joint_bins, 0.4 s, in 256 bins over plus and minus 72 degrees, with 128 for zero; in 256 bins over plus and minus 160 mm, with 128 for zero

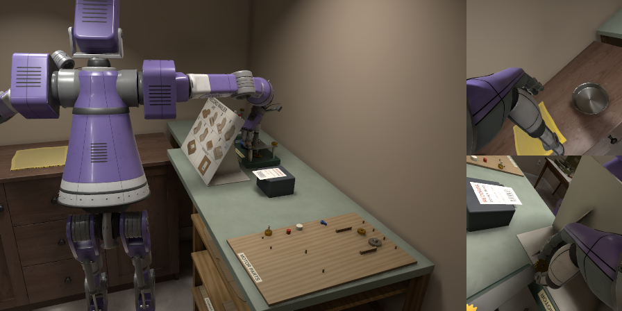R joints 103 75 -120 50 122 -103 -163, 273 -574 109, 0 0 -100, -69 73 0, 22, tips 15 29 124, 24 66 126, 6 66 125, -10 40 65. L joints 68 42 -41 116 44 -98 48, 496 175 245, 0 0 -100, -100 0 0, 96, tips 15 12 123, 21 -106 124, 4 -106 125, -13 -107 122. Torso joints 516. Base. Camera -1251 -187 725, 90 -18 -39, -18 -98 4

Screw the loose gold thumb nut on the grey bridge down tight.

121 142 139 130 154 145 179 10 129 136 125 127 123 127 128 123 127 128 128 124 128 128 128 128 128 128 128 255 128 128 128 128 128 128 128 128 128 128 128 128 128 128 128 128
